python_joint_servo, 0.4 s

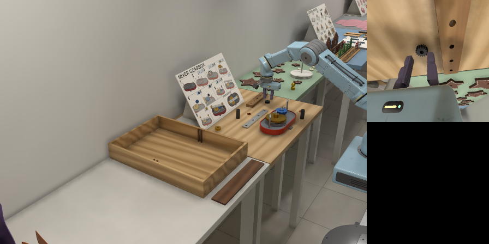R joints 6 55 -20 67 -2 72 43, 682 -174 888, 0 0 -100, 100 1 0, 30. Torso joints 489. Base. Camera -121 1568 1702, 56 -70 -46, -79 -61 -4
arm.servo_j([0.105, 0.954, -0.341, 1.175, -0.032, 1.254, 0.746])
arm.gripper.move(0.030)
torso.move(0.489)
base.move(0.000, 0.000, 0.000)

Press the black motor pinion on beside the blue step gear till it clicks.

arm.servo_j([0.107, 0.974, -0.334, 1.198, -0.007, 1.201, 0.755])
